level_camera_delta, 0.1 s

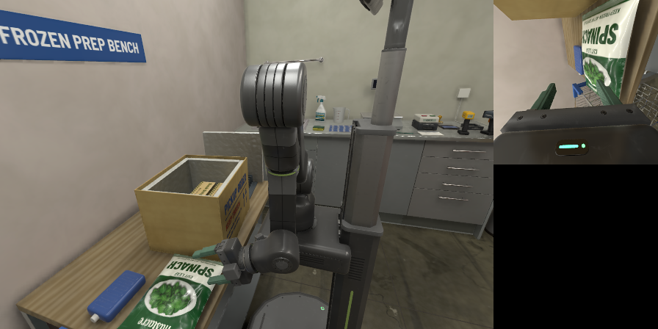R -137 485 466, -90 38 20, 36 92 -13, 79. Base. Camera 650, -2 38 93, 100 5 0

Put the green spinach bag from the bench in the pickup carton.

R519544494505503510500 B500500500
